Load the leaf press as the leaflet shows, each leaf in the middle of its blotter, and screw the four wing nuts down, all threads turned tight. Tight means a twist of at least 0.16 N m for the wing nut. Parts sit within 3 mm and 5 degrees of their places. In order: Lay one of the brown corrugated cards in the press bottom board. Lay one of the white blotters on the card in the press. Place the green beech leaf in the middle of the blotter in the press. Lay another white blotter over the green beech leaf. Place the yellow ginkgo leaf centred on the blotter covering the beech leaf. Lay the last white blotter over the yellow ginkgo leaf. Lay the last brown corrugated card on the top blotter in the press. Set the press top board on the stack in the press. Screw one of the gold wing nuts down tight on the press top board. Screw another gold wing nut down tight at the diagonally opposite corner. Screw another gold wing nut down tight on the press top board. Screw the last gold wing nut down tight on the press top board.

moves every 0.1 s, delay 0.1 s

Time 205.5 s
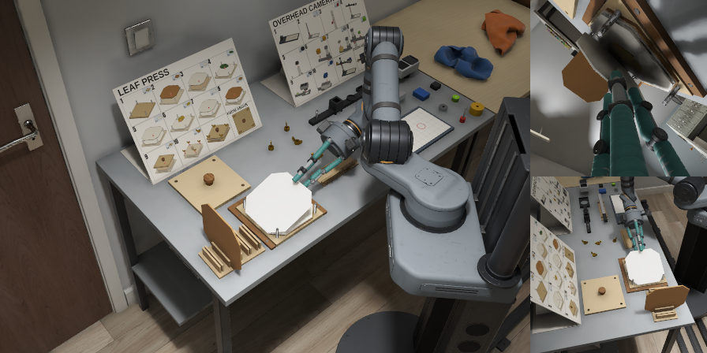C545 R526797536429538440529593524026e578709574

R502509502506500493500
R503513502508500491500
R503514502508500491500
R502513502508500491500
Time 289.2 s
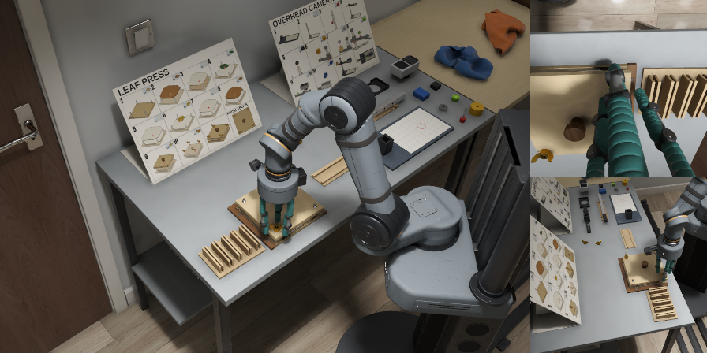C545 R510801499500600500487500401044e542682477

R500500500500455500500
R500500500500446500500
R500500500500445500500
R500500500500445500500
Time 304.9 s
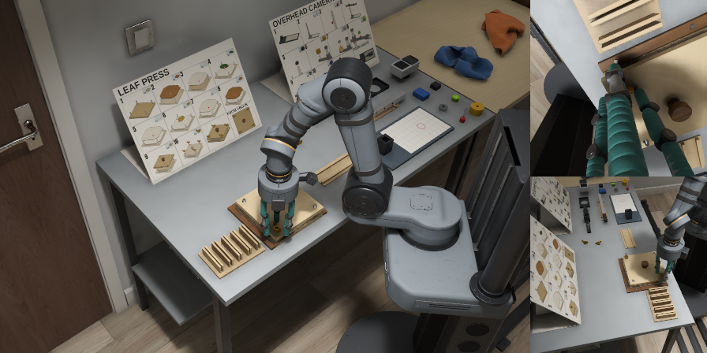C545 R510802499500600501410500543044e543679489

R499500500500445499500
R499500499500449500465
R500500500500463500500
R501500500500479500500
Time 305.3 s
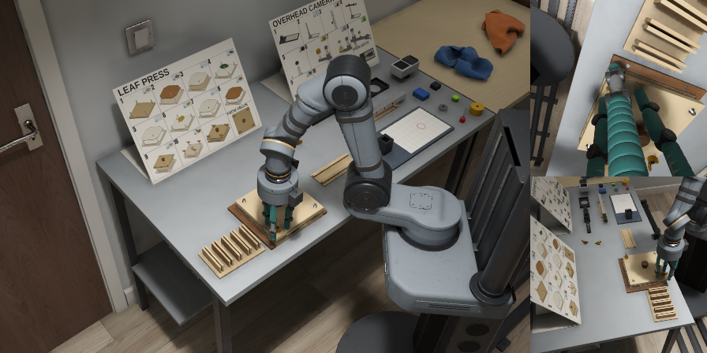C545 R510802499500600501409500458043e544679492

R500500500500491500500
hold
hold
hold
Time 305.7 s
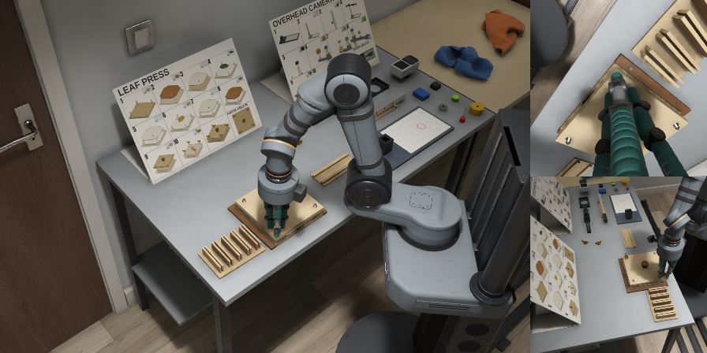C545 R510802499500600501415500447019e544679493

R499499499500500500500
hold
hold
R499499500499522501500
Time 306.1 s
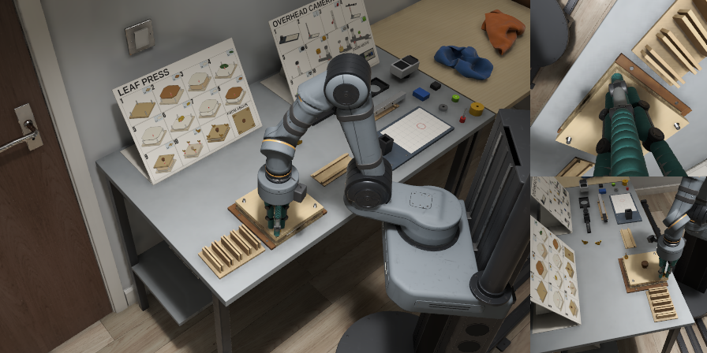C545 R510802499500600501415501447017e544679493

R499499500499544501500
R499499499500553501500
R499499499500553501500
R499499499500553501500
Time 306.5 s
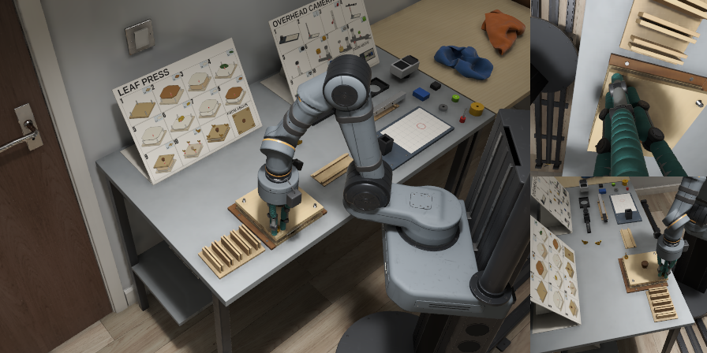C545 R510802499500600501400500504017e543679490

R499499499500554501500
R499499499500554501500
R499499499500553501500
R499499499500553501500
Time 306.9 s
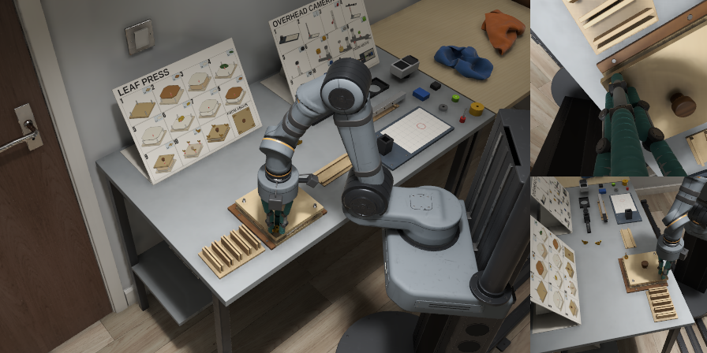C545 R511802499501600500426500567017e542679488

R499499499500553501500
R498499499500554502500
R498499500501554501500
R498499500501553501500
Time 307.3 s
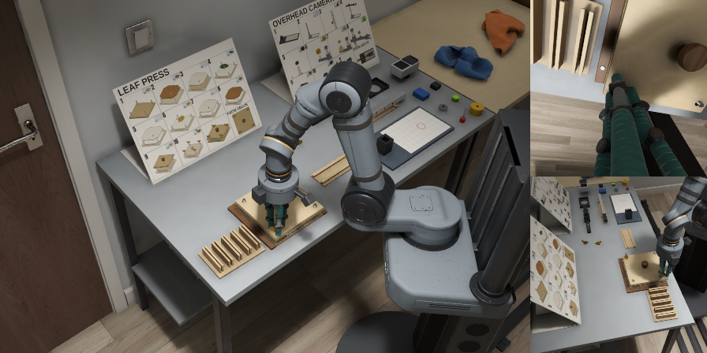C545 R511802499501600500505500600017e542680485

R499499500501553502500
R499499500501553501500
R499499500501553501500
R499499500501553501500
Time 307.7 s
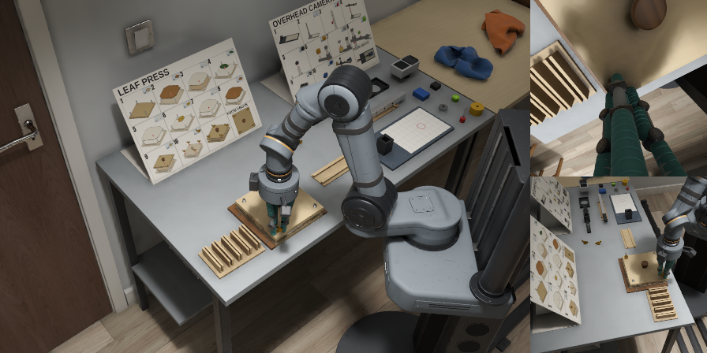C545 R511802499501600499575500567017e542680483

R499499500501553501500
R499499500501553501500
R499499500501553500500
R500499500501553500500
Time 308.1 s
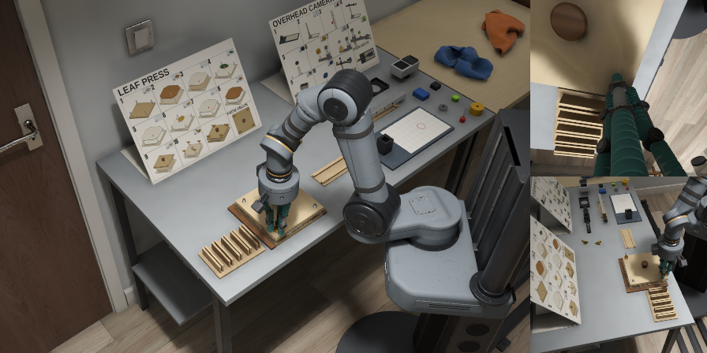C545 R511802499500600499600500504017e542681481

R500499500501553500500
R500499500501553500500
R500499500501553500500
R500499500500553500500
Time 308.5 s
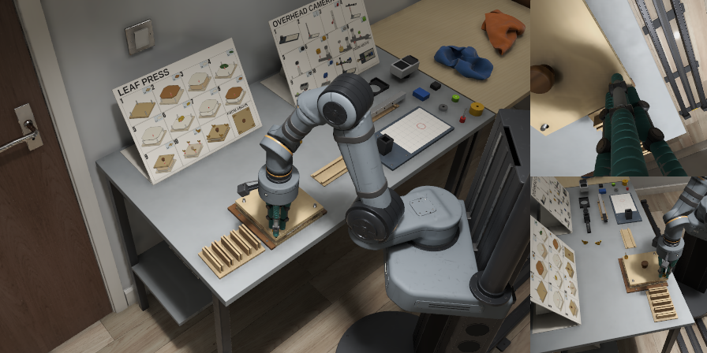C545 R510802499500600500566500425017e542682478

R500499500500551500500
R500499500500538500500
R501499500500523500500
R501499500500511500500
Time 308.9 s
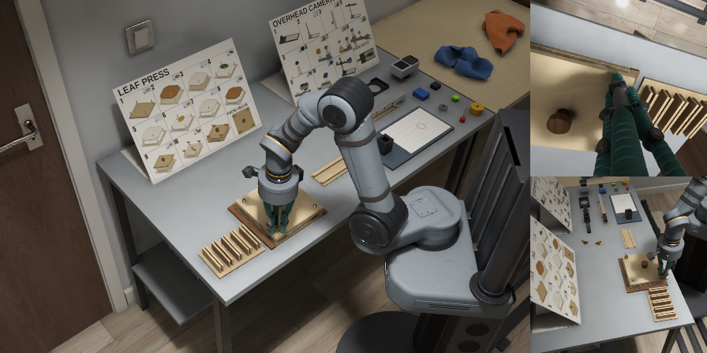C545 R510802499500600500512500401017e542682478

hold
R500499500
hold
hold
hold
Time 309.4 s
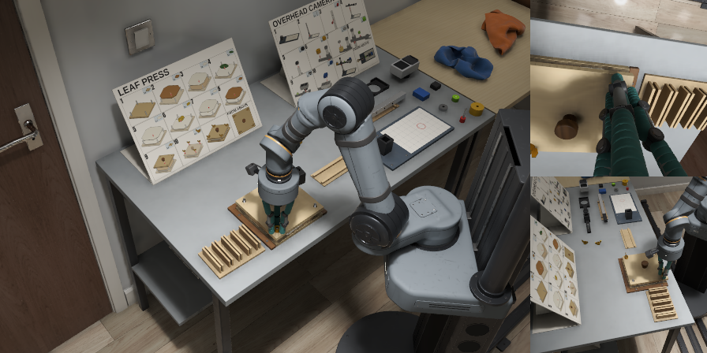C545 R510802499500600500503500400017e542683477

hold
R500498500
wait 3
R500499500500511500500
R500499500500521500500
R500499499500521500500
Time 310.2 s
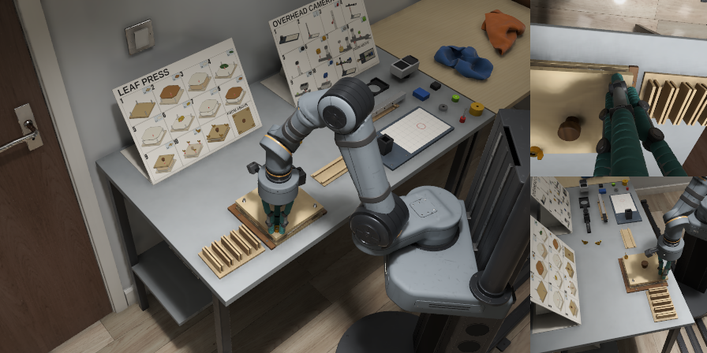C545 R510802499500600500487500401017e542683477

R500499499500517500500
R500499500500510500500
hold
hold
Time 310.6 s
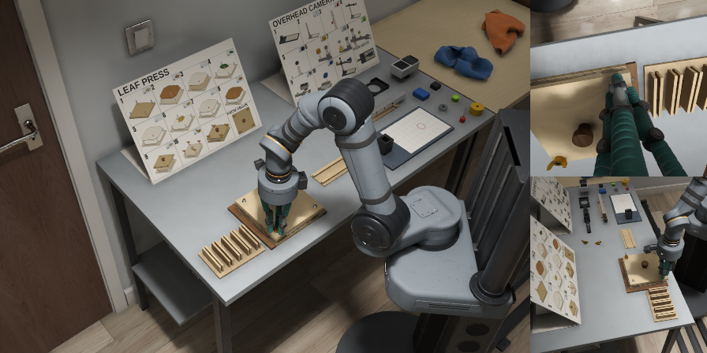C545 R510802499500600500472500404017e542683477

R500498500500505500500
R500498500500511500500
R500499500500514500500
R500499500500514500500
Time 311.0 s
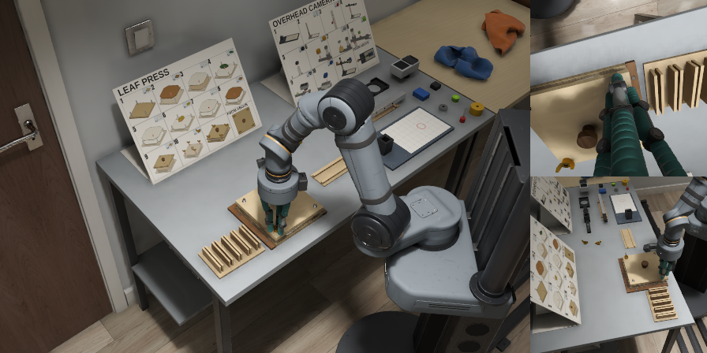C545 R510802499500600500462500407017e542683477

R500499500500509500500
hold
hold
R500499500500500501527
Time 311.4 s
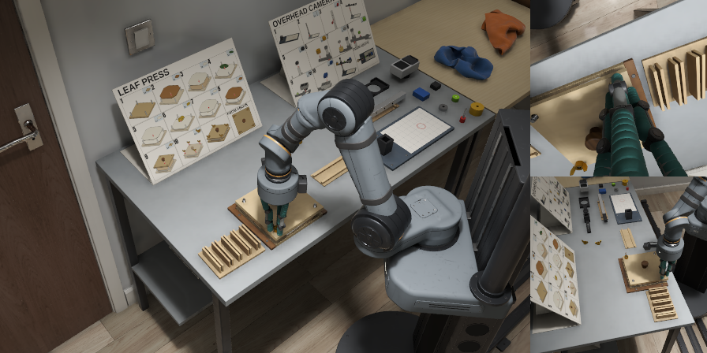C545 R510802499500600500452500412017e542683477

hold
hold
hold
hold
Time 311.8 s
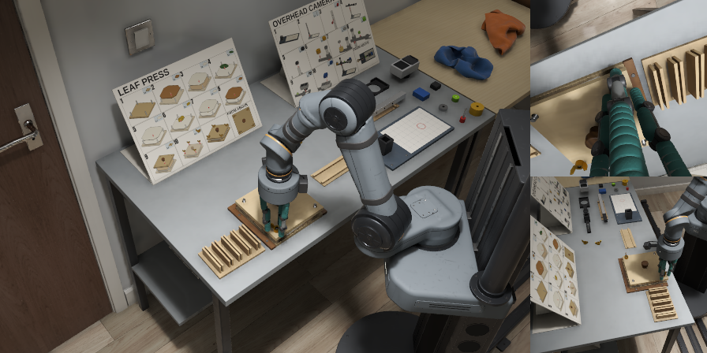C545 R510802499499600500452500412035e542683476

hold
hold
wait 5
R500500499500478499500
R500500500501456499500
